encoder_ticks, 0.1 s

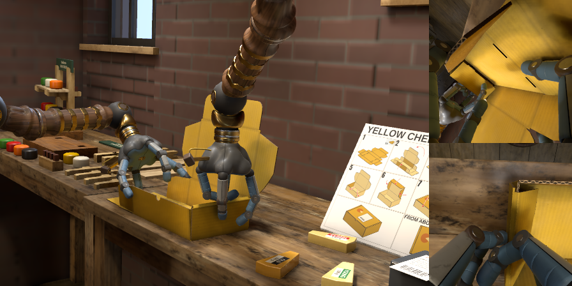R joints 32 79 -128 93 76 -55 23, 607 -156 51, -3 -2 -100, 69 73 -4, 46, tips 0 5 170, -25 0 114, 8 71 179, -42 0 179. L joints 32 11 -24 81 57 -96 -93, 612 126 61, 2 -79 -61, -1 61 -79, 86, tips 0 58 177, 98 -1 180, 0 -47 179, -107 2 177. Torso joints 542. Base. Camera -273 -1224 452, 61 77 -16, 79 -62 4
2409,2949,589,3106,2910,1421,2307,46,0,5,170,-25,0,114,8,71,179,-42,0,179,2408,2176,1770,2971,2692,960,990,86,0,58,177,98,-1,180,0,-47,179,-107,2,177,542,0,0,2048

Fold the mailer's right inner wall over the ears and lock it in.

2397,2945,588,3086,2926,1404,2308,30,0,23,153,-25,0,114,-3,55,179,-44,0,179,2409,2177,1770,2966,2692,960,987,99,0,72,179,96,-1,181,0,-47,178,-100,0,179,541,0,0,2048
